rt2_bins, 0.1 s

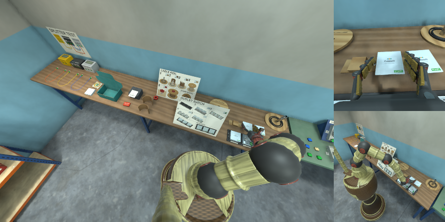R 467 -578 887, 80 -26 -55, -31 -95 0, 93. Base. Camera 43 184 1879, 50 2 -87, 3 -100 0

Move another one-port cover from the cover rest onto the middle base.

0 128 128 128 128 128 128 75 128 128 128
